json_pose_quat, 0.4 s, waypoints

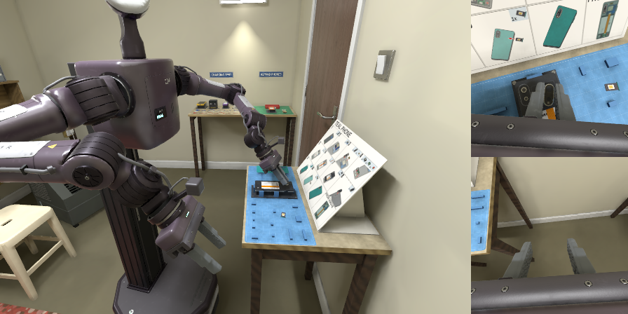R 436 -377 166, 64 9 -77, 14 -99 0, 50. L 554 118 67, 63 -13 -77, -20 -98 0, 14. Base. Camera 559 -687 535, -23 88 -42, 97 24 -2
{"right": {"position": [0.436, -0.377, 0.166], "rotation": [0.025, -0.937, -0.066, -0.342], "gripper": 0.050}, "left": {"position": [0.554, 0.118, 0.067], "rotation": [0.036, 0.936, -0.094, 0.339], "gripper": 0.014}, "base": [0.000, 0.000, 0.000]}

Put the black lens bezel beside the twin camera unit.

{"left": {"position": [0.561, 0.145, 0.067], "rotation": [-0.008, 0.940, 0.029, 0.340], "gripper": 0.012}}
